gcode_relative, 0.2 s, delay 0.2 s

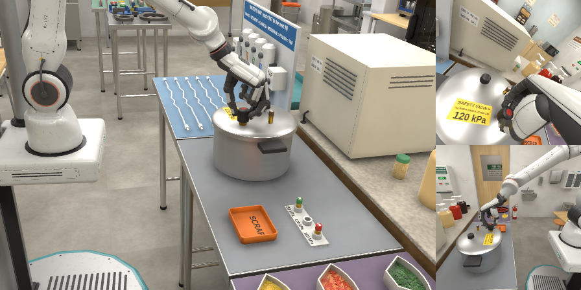R 621 9 220, 0 1 -100, 98 -20 0, 26, tips 22 40 176, 34 87 178, 8 88 178, -14 61 79, -31 59 72. Base. Camera 333 -1186 735, 15 87 -46, 99 -15 5

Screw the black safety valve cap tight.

G91 G1 X0.4 Y-0.6 Z0.0 A0.1 B-0.1 C-9.7 S12.0
